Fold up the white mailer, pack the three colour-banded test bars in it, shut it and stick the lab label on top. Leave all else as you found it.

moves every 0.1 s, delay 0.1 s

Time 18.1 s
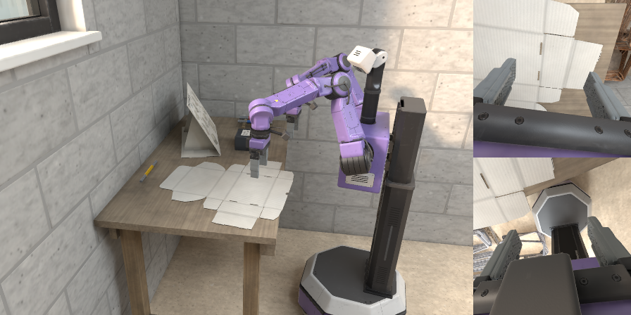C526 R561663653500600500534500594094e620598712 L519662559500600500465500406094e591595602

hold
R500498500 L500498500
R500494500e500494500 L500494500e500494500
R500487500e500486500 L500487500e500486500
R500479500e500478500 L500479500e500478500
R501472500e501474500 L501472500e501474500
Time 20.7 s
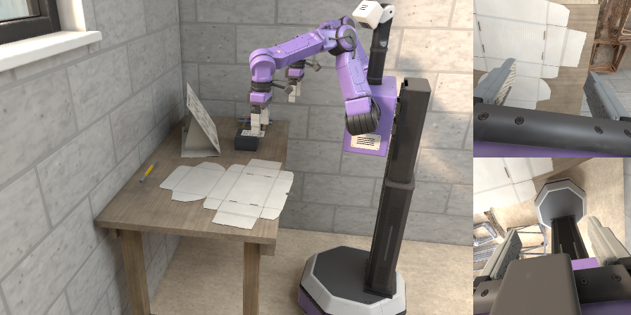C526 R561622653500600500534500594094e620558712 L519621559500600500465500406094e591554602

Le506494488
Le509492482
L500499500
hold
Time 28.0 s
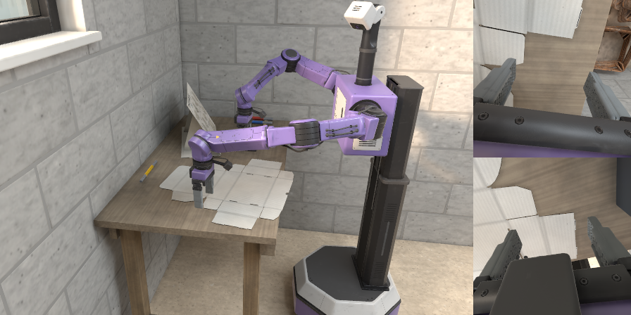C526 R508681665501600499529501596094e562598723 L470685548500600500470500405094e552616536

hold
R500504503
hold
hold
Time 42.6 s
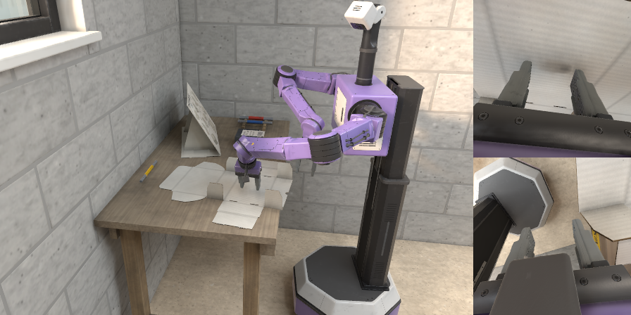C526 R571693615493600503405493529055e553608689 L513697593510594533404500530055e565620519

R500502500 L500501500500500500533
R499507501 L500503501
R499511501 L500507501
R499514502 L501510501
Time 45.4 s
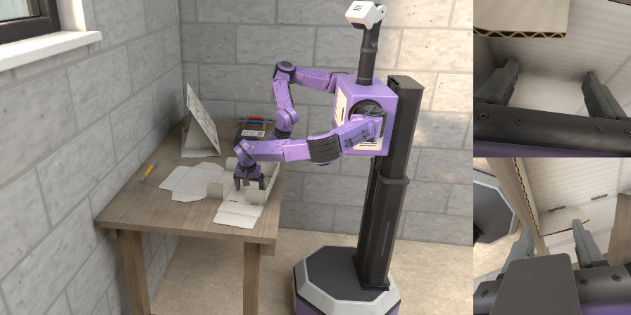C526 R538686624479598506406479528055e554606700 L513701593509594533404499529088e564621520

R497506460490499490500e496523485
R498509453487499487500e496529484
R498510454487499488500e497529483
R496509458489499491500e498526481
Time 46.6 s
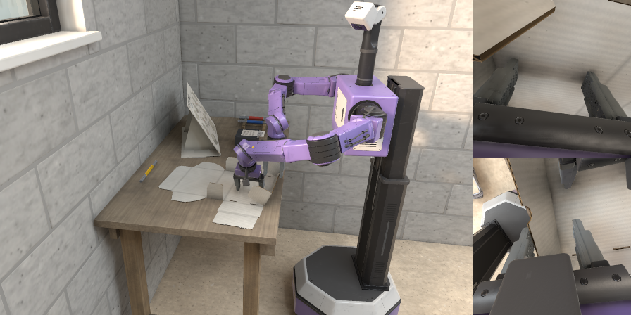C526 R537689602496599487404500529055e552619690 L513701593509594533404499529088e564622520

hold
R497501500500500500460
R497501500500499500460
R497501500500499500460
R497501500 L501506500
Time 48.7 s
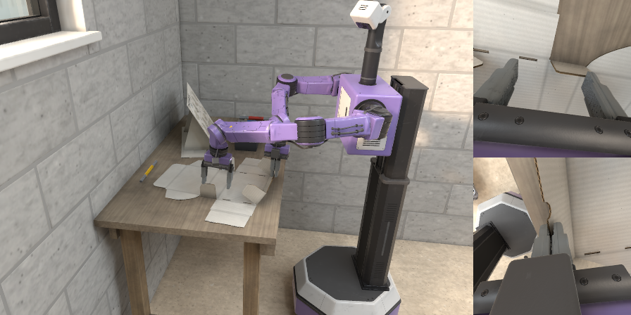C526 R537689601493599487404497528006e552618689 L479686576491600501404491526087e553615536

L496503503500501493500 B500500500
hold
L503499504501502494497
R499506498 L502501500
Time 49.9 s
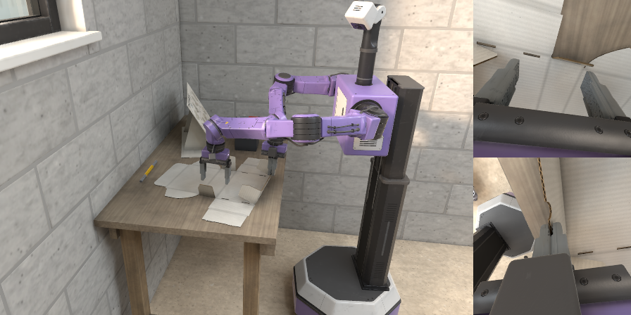C526 R535687602492599488404496529004e552617689 L481680579498600505404497528085e554611535

L554500538518505489500
L557508540519505488500
L556516539518505489500
L546530531515504491500
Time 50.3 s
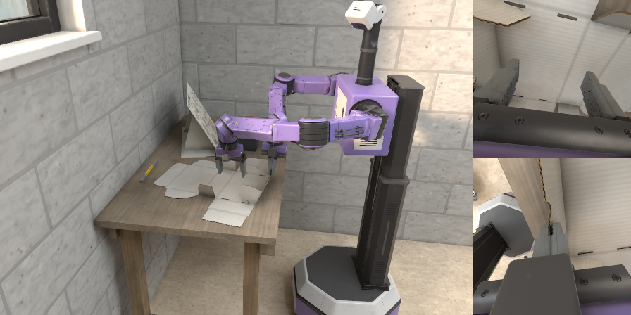C526 R535688602492599488404496529004e552616689 L499681591511596524406502533085e558613528

L531547519510503494500e503526493
L516552509e500525499
L507545503e497522503
L503531502
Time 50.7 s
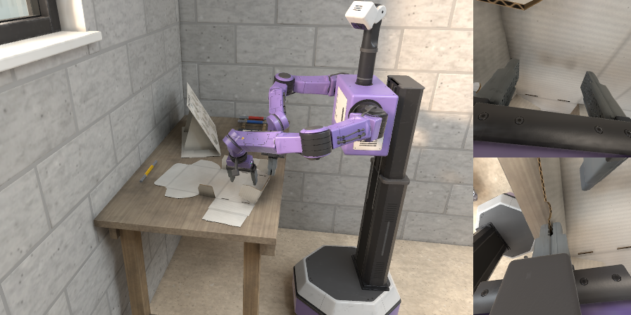C526 R535688602492599488404496529004e552617689 L507696596516593532407504536085e559621526

L502522502
L501515502
hold
hold
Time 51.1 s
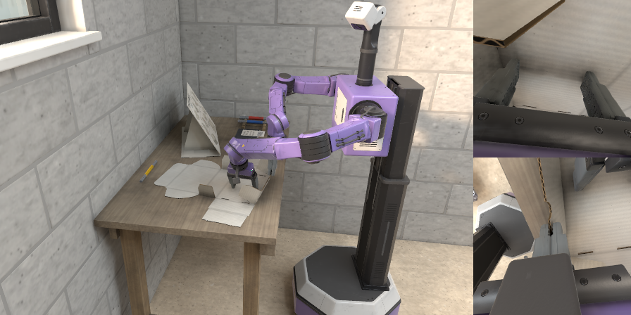C526 R535688602492599488404496529004e552617689 L508700597515593532407503536085e559623527

hold
R494507502499500496511
R488507504498501495500
R480509505498502495500
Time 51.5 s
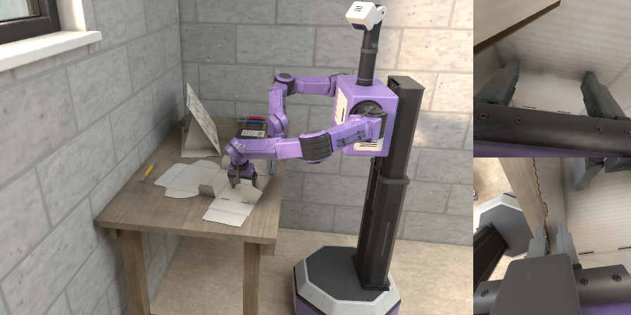C526 R534689602494599487405498530016e552618690 L508700597514593533407502536085e559623527

R479507506
R484506505
R491504503500501499500
hold
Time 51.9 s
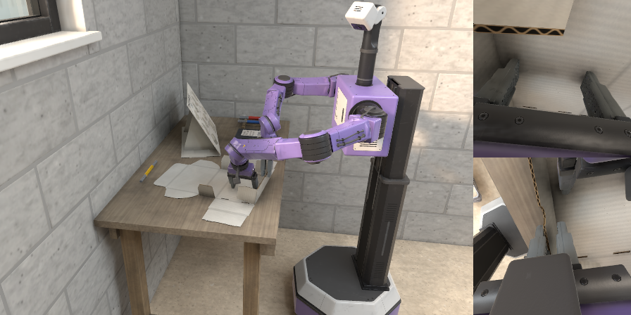C526 R529690603497599486405501531016e552620690 L508701597514593533407502536085e559623526

hold
hold
R498501500500500500484
hold
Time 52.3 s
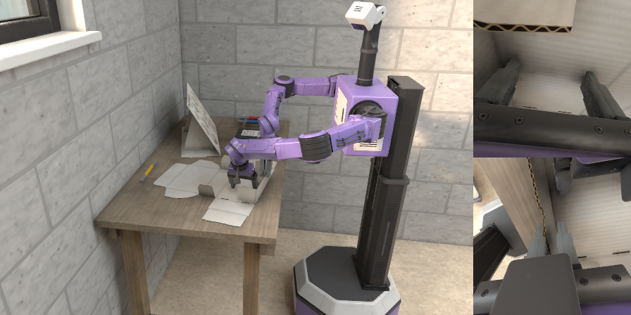C526 R529690603497599487405501532003e552620690 L508701597514593533407502536085e559623527

hold
hold
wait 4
L499494498
L497472494
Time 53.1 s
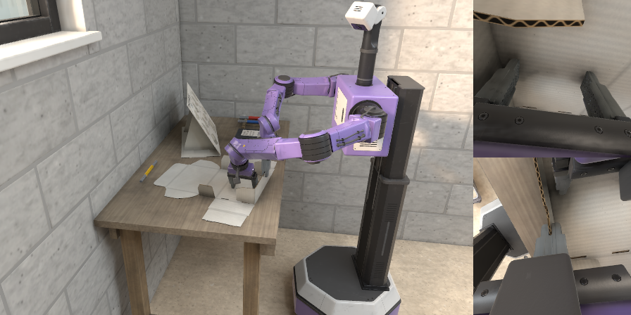C526 R529690604496599487405501532002e552619690 L508700597515593532407502536086e559623527

L493449490499500498500e505479494
Re499504502 L490433486e506476493
R501502500 L482438478496500501500
R501504500 L468454468491500502500
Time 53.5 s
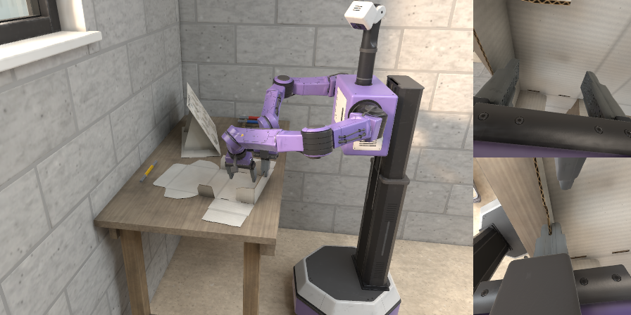C526 R528690603496599487405500532002e552620690 L504682592515594531407504536085e561616525

R500505500 L455474457486500504500
R500507500 L447490451483500505500
L444502449481500507500
L444510449481500507500
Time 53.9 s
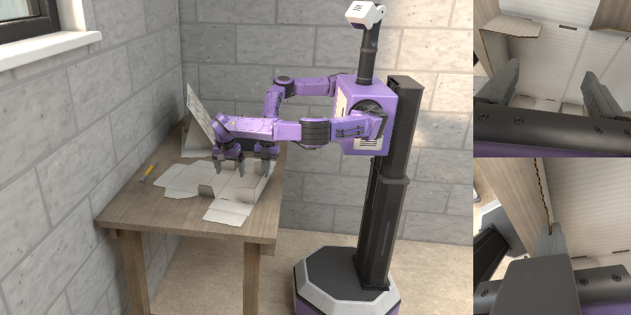C526 R528690603496599487405500532002e552620690 L489676578511598515406505535085e556611531

L455523460484500506500e484512526
L474539478489500504500e488519518
L493542501e494519509
L505530520
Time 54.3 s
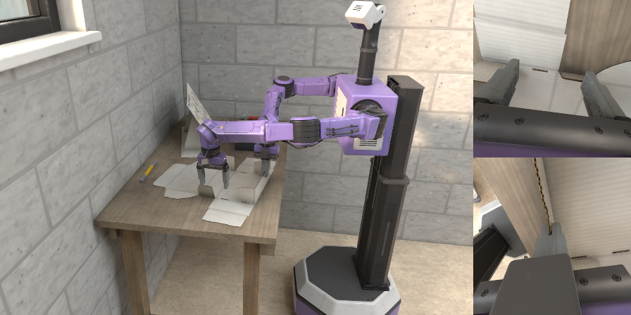C526 R528690603496599487405500532002e552620690 L478685568505600501406505534085e552616538

L512517534
L515516542499501498500
L508520530
R498507501 L493523503
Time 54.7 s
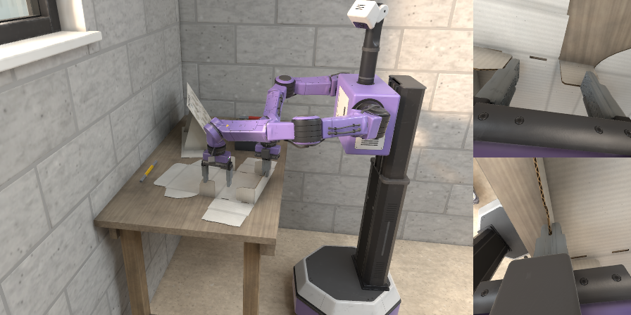C526 R529690603495599487406499533002e552620689 L482684580500600503406499534084e552614538

L475523484
R498507500 L460523482
R493504499500500499500 L493506499500500499500
R495504499 L501507505
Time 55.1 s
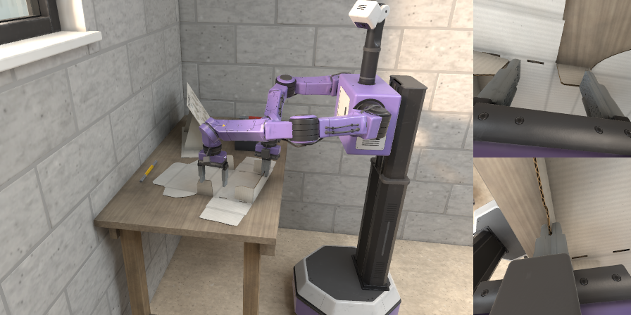C526 R528690604491599489407496535004e552619689 L475684576501600503406500534084e549616543

hold
L504505500499500498497
hold
L502506498
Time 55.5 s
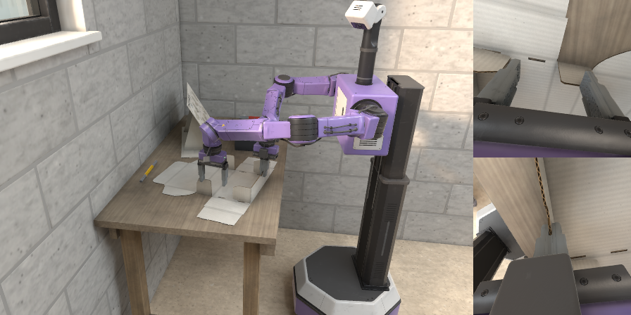C526 R527690604492599488407497535002e552619690 L477684578500600504406498535083e551614540

R500504498
L501500498
L501492498
L495488502498500498500
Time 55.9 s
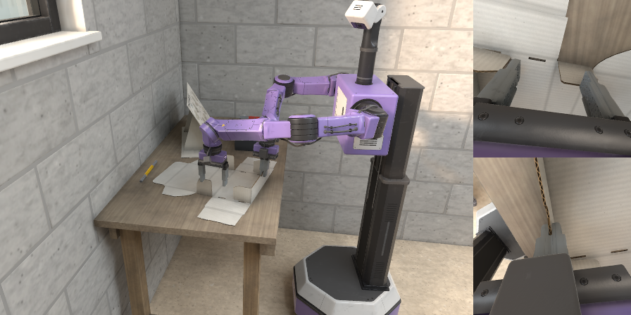C526 R527690604493599488406497534002e552619689 L477683578501600504406499535082e551613540

L485489510497501499500
R500504500 L477494518497501499500
R500504501 L473498522497502499500
L478500518497501499500
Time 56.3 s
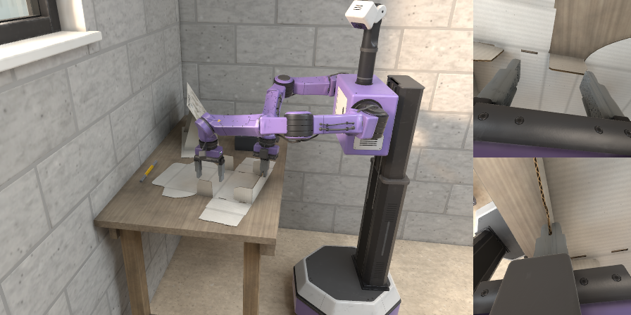C526 R527690603493599488406497534002e552619689 L471680582502600501407502536082e547614551

L487501511498501500500
hold
hold
hold
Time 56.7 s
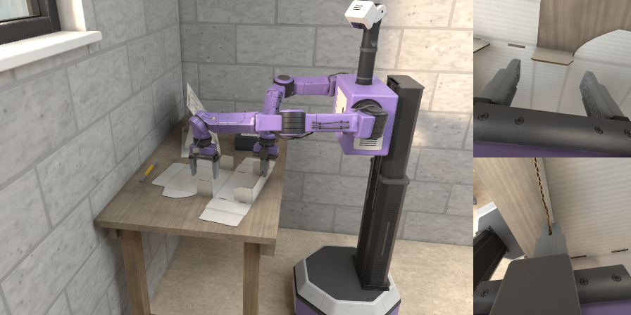C526 R527690604493599488406497533002e552619689 L468680585502600499407503537082e545615557

hold
hold
R500505501 L499512496500498501505e501509494
R500507501 L500525493501496502500e500513490
R500509501 L500538493
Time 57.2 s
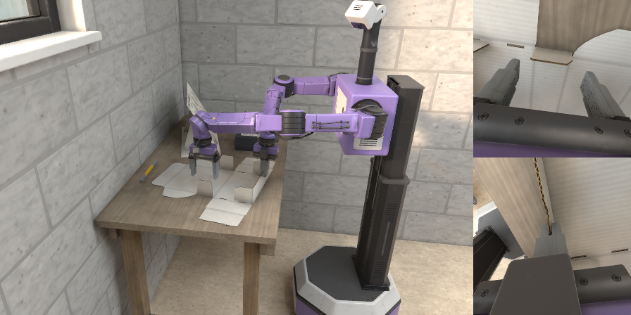C526 R527690604493599488406497533002e552619689 L468682584502600499407502536087e545617556

R500511501 L500542495
R500512501 L500543498
R500513501 L500538499
L503522498
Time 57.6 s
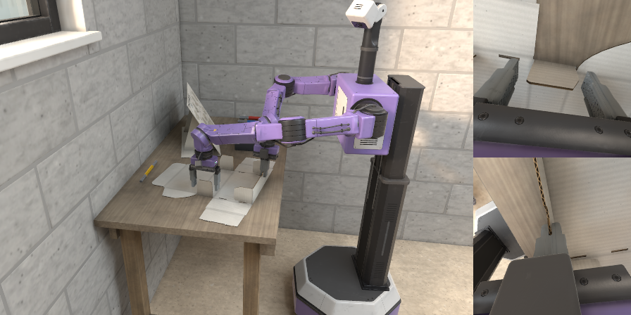C526 R527690604493599488406497533002e552619689 L469695583501600500406501533087e545623557

L505504497500500499500
L506491496
L505485497499500498500
L505483495
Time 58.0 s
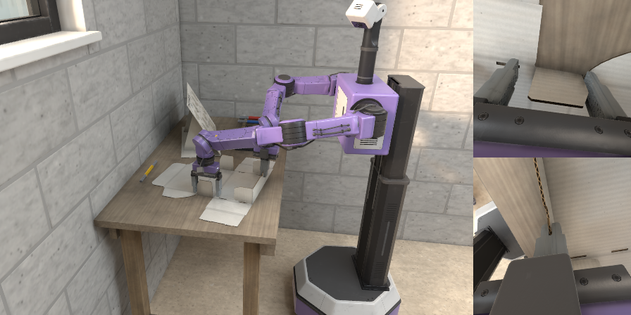C526 R527690603493599488406497533002e552619689 L470697582501600500406501533088e546621553

L507481495499500497500
L510481493499500496500
L513480493499500496500e505488485
L517481492498500495500e506490483
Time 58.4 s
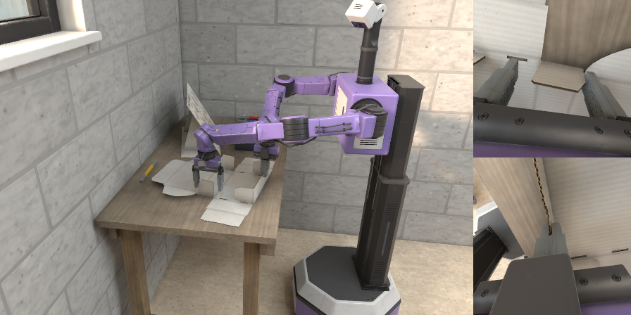C526 R527690604493599487405497532002e552619689 L473690581503600499406503533088e547617550

R498513501 L520483491e508488479
L524486490499500496500e510487476
L526490489e514488472
L528494489
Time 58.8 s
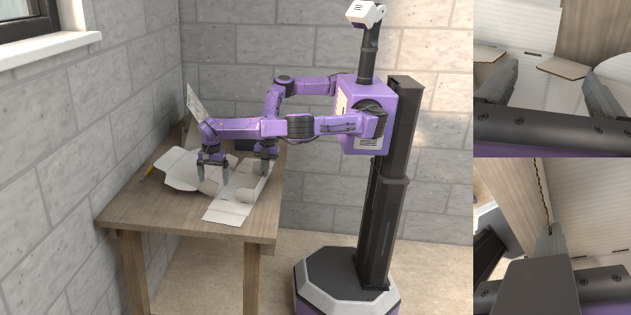C526 R527690604493599487405498531002e552619690 L479683578505600498406505533088e550613541

L529497489
L530501490
L530505490
R498511501 L530509491
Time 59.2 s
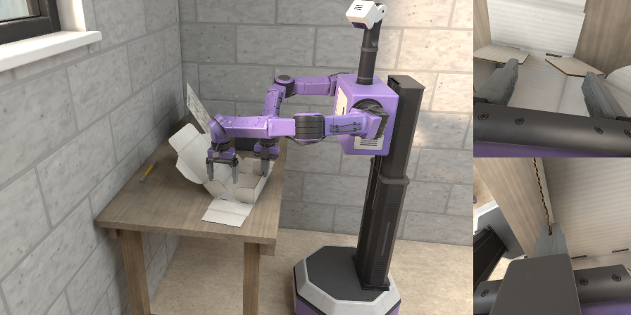C526 R527690604493599487405498531002e552619690 L489681575505600498406505533088e556610532

R498508501 L528513491
R498506501 L522516493500500500500
R498504501 L515517495501500502500
L508515497501500502500
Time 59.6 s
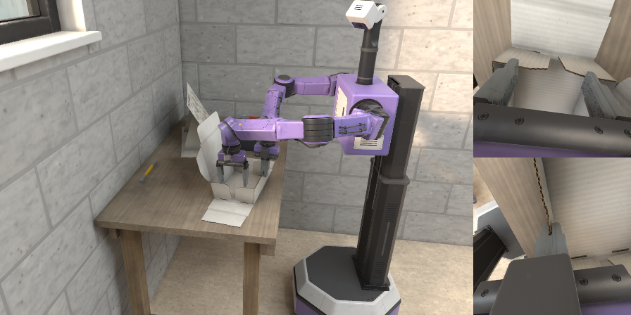C526 R527690604493599487405498531002e552619690 L497683573504600498406504533087e561609525

hold
hold
hold
hold
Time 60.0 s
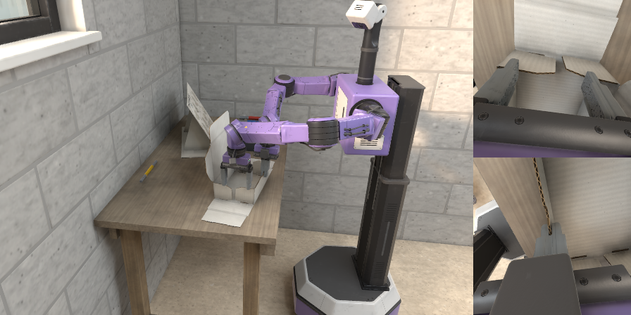C526 R527690603493599487405497531002e552619690 L499685572500600499406501533087e563610523

R497504501501501499518 L499509500
R498500502 L499510500
R498480505500502497500e500491506 L499511500e497507502
R499458512499506496500e500480515 L499512500
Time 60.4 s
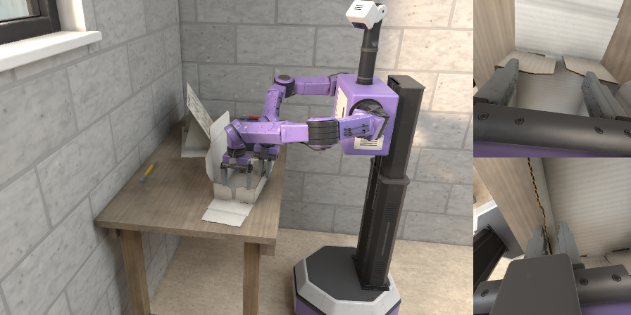C526 R528689604494599488405498532020e552618690 L499685572501600499406501533087e562610523

R497459534500521495500e502471533
R496475557502538495500e505470546
R494491573503552494500e510469556
R495499580503558494500e514474558
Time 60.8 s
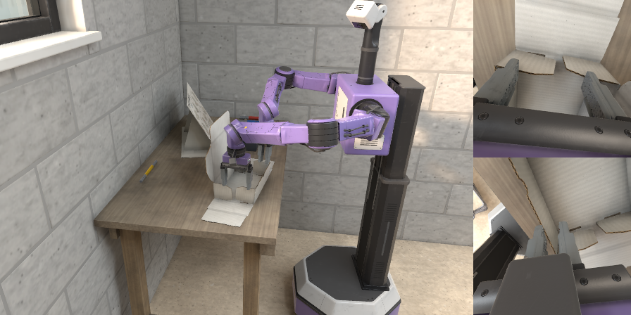C526 R527678619495599490422502562020e554609703 L499685572501600499406501533087e562611523

R495501581503559494500e518476556
R495503582503559494500e522478554
R496503582503559493500e525479550
R497504582504558493500e528482548
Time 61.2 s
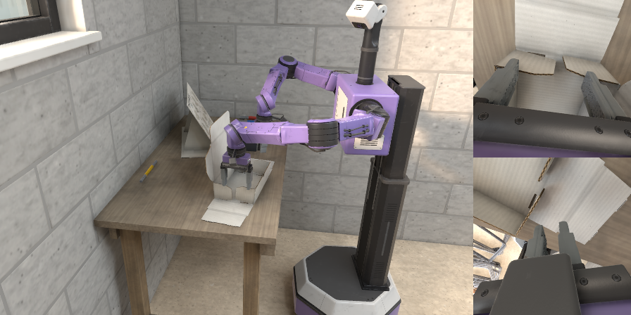C526 R526678646496600496478503597020e561601722 L499685572501600499406501533087e562611523

R501506580503549494500e531488548
R504509575503538496500e532495546
R504508553502523497500
R502506529
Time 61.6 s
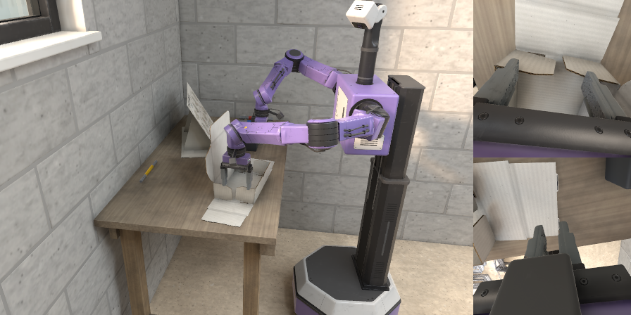C526 R528680671500600499526501597020e571598737 L499685573501600499406501533087e562611523

hold
hold
hold
hold
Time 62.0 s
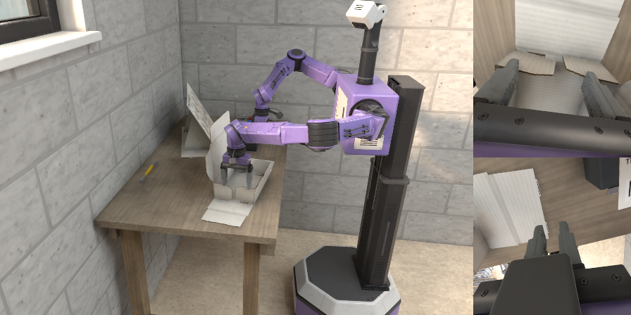C526 R528681673501600500529500596020e572598739 L499685573501600499406501533087e562611523

hold
R496502499500501500500
R494503499
hold
hold
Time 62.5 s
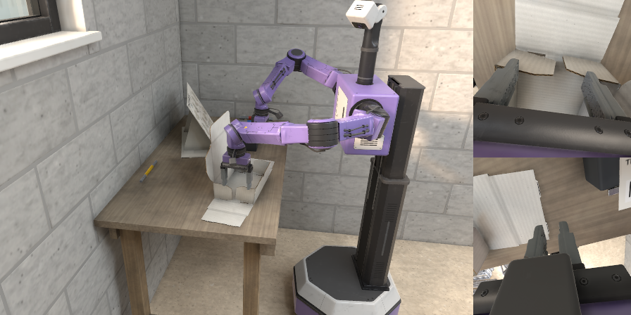C526 R528681673500600500530500596020e571599738 L499685573501600499406501533087e562611523

hold
hold
R499520499501500499480
R501539499e491517496
R502555499502501499500e486525492
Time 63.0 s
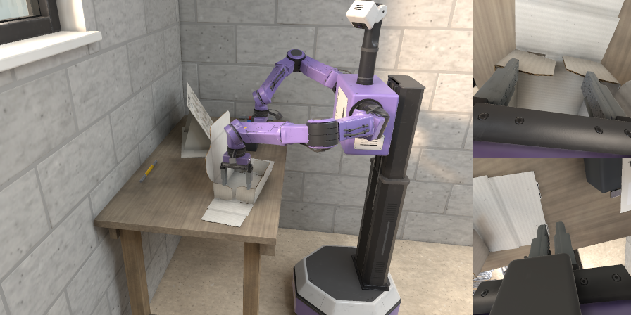C526 R528686673501600501530499596000e570600737 L499685573501600499406501533087e562611523

R500557499503501499500e485524489
R499546498e486520487
R498532496e490514490
R497517493e493509492
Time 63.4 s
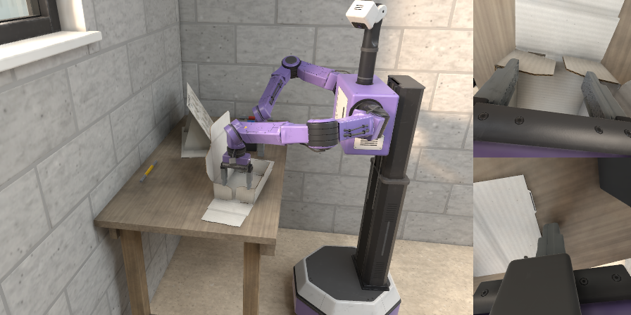C526 R529702672502600503530496595000e565608734 L499685573501600499406501533087e562611523

R495507491e495505494
R495499492498500501500e499500498
R495495494495500501500e504501506
R496489496489500503500
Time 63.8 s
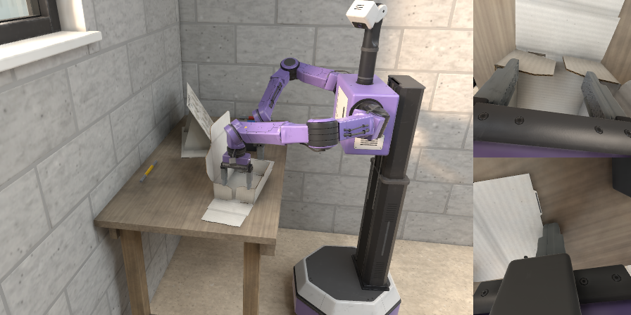C526 R528702670501600502530498595000e565608733 L499685573501600499406501533087e562611523

R496485496481500506500
R495484493475500508500
R495484490472500508500
R494485486471500508500e535521537
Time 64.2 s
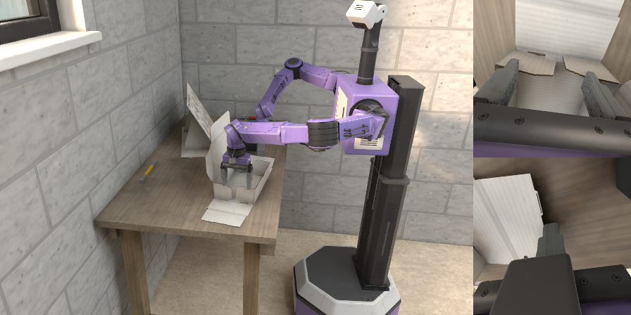C526 R528697669493597478530523593000e574611745 L499685573501600499406501533087e562611523

R492486482472500508500 L499512498
R491488479478500507500
R490491475484500506500
R488497469491500503500
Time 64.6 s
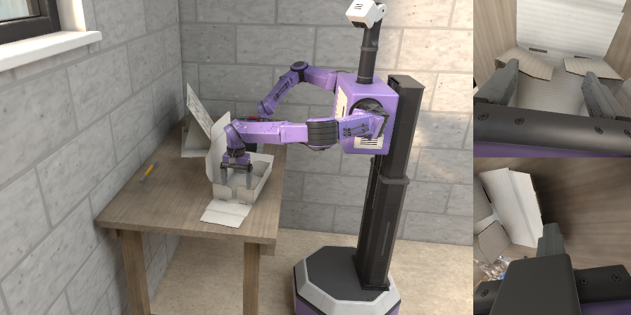C526 R526693664485587453526549583000e581616752 L499685573502600499406502533087e562611523

R487501465
R488494465502500499500
R490486467506500497500e473486473
R491478470511500496500e472479468
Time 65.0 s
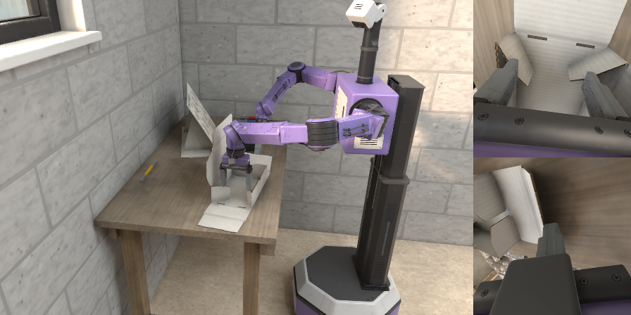C526 R522689655485587453526550583000e574614746 L499685572501600498406502533088e562611523

R492477472514500495500e472477464
R494483480512500496500e479481471
R497490490507500498500e489487483 L501509501
hold
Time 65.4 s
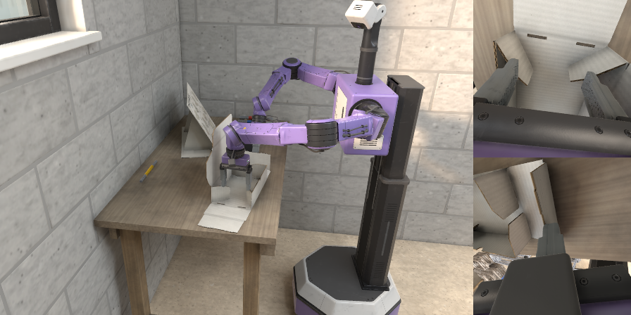C526 R520683648489593464528538588000e567608737 L499685572501600499406502533088e562611523

hold
R498500500
hold
R501504509502500499500 L500509501501500499504
R505510526505500498500 L499510501501500500500
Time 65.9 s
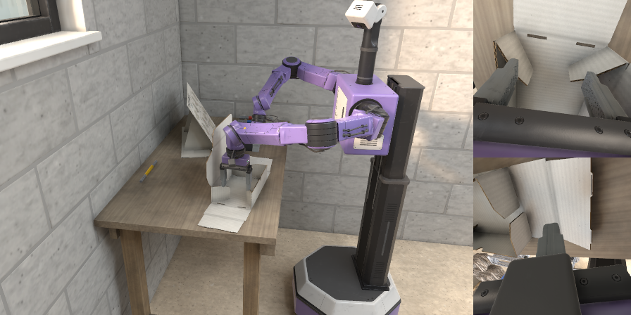C526 R520683648489593465528537588000e567607736 L499685572501600498406502533088e562611523

R509517540509500497500e513501517 L498510501
R511523546511500497500
R511530539509500497500 L498510501501500500500
R506537526505500498500
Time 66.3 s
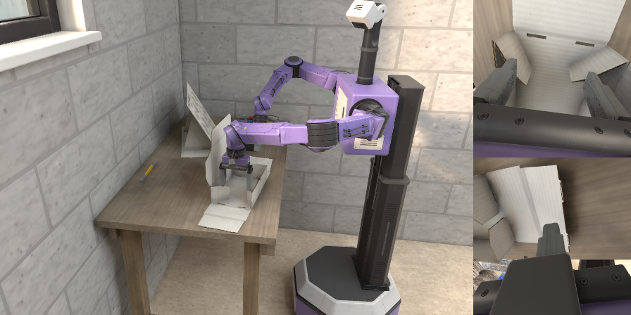C526 R524688660491596473529528591000e571608742 L498685572501600499406501533091e562611523

R502536510500500499500
R497527496497500500500
R495514487496500501500e495511496
R494505485496500502500e495508495
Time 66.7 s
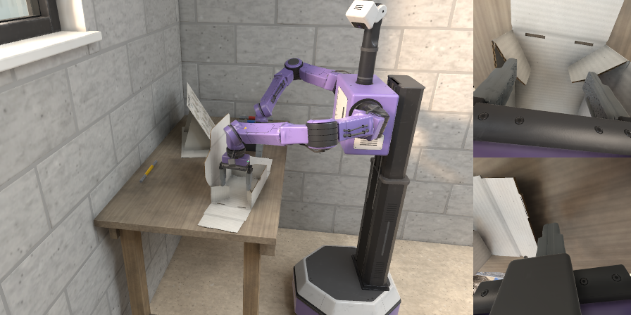C526 R525698663492596474529527592000e571612742 L498685573500600499406500534091e562611523

R494498485493500502500e500508501
R493491485488500504500e507508509
R493486486485500505500e512509514
R492483483484500505500
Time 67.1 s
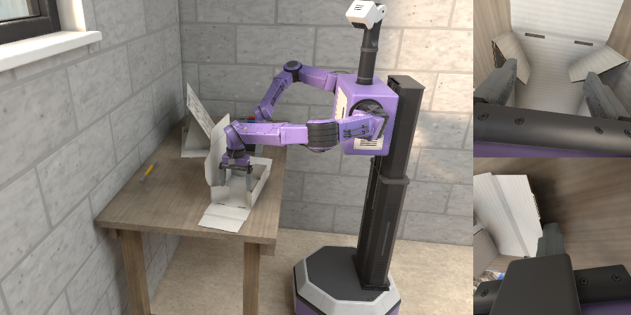C526 R524697659489593465528537589000e572614743 L498685573500600499406500534091e562611523

R492483481486500504500
R492483479489500503500 L500510500
R492489479493500502500
R491497477
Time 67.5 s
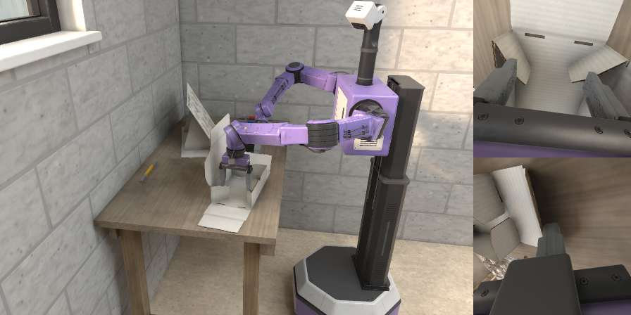C526 R522691653485586451526551582000e573616745 L498685573500600499406500534091e562612523

R491499476500500500500
R492494477505500498500e481494477
R492485478510500497500e479485471
R492477477514500495500
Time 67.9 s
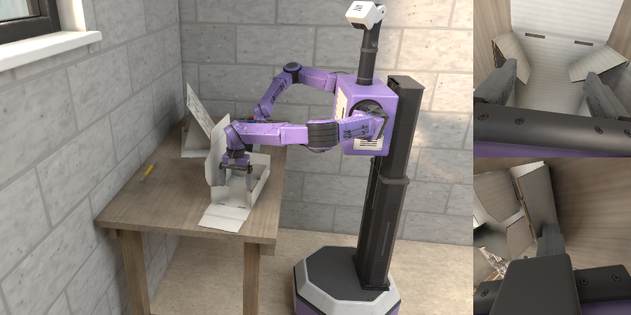C526 R519689646485587452526550583000e567614738 L498685573500600499406500534091e562611523

R492478480513500496500
R494485486
hold
hold
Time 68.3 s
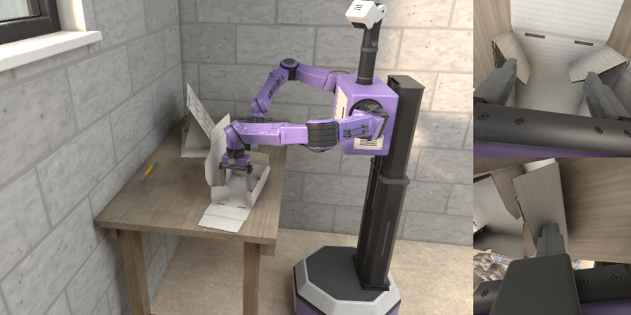C526 R518683640489593464528538588000e563607729 L498685573500600500406500534091e562611523

hold
hold
R496499495502500500540
R494498490504501501540
